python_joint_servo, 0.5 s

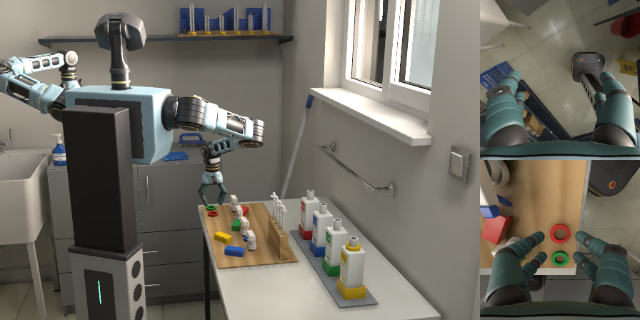R joints 65 36 -97 88 -111 68 118, 459 -152 71, 0 0 -100, -48 88 0, 44, tips 18 -30 131, 19 30 131, -19 29 131, -19 -30 131. L joints 29 112 -14 118 115 -95 111, 341 411 435, 0 0 -100, 0 -100 0, 112, tips 19 66 131, 19 -66 131, -19 -66 131, -19 66 131. Torso joints 831. Base. Camera -1424 -888 840, 91 30 -28, 31 -95 0
right.servo_j([1.134, 0.623, -1.697, 1.530, -1.932, 1.188, 2.068])
right.gripper.move(0.044)
right.move_thumb(0.018, -0.030, 0.131)
right.move_index(0.019, 0.030, 0.131)
right.move_middle(-0.019, 0.029, 0.131)
right.move_ring(-0.019, -0.030, 0.131)
left.servo_j([0.500, 1.959, -0.239, 2.054, 2.008, -1.658, 1.931])
left.gripper.move(0.112)
left.move_thumb(0.019, 0.066, 0.131)
left.move_index(0.019, -0.066, 0.131)
left.move_middle(-0.019, -0.066, 0.131)
left.move_ring(-0.019, 0.066, 0.131)
torso.move(0.831)
base.move(0.000, 0.000, 0.000)

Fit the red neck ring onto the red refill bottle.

right.servo_j([1.068, 0.562, -1.717, 1.407, -1.966, 1.118, 2.049])
right.move_middle(-0.019, 0.030, 0.131)
